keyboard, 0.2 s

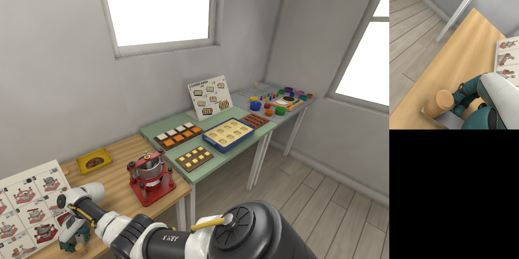R -444 732 296, 0 100 0, -75 0 -66, 25, tips 15 26 124, 24 66 126, 6 66 125, -10 40 66, -22 39 59. Base. Camera 747, 0 56 83, 100 0 0

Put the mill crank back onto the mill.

> x18 thumb 0 2 0 index 0 -4 0 middle 0 -3 0
